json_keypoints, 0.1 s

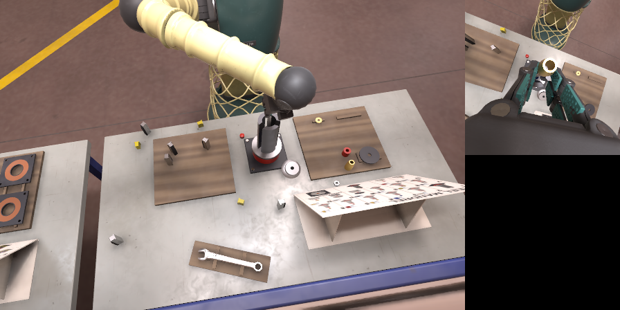R 722 -12 322, -47 -4 -88, -9 100 0, 26. Base. Camera 1200 -153 993, -46 1 -89, 13 99 -6
{"arm": {"points": [777.9, -7.3, 428.4, 724.0, -34.8, 322.3, 720.1, 10.6, 322.3]}, "base": [0.0, 0.0, 0.000]}

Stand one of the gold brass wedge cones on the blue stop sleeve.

{"arm": {"points": [782.6, -7.9, 423.2, 728.8, -33.7, 317.2, 725.3, 5.9, 316.8]}}
